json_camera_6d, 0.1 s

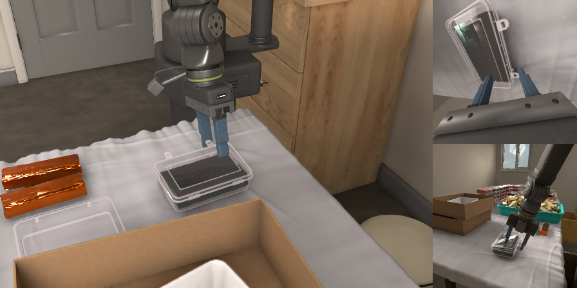R -3 3 922, 13 93 34, -44 -26 86, 56. Camera 578, 0 -82 -57
{"arm": {"position": [-0.003, 0.003, 0.922], "rotation": [-0.888, 0.260, -0.380, -0.443, -0.257, 0.859], "gripper": 0.056}}

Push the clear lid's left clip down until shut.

{"arm": {"position": [-0.003, 0.009, 0.925], "rotation": [-0.887, 0.262, -0.381, -0.445, -0.256, 0.858], "gripper": 0.072}}
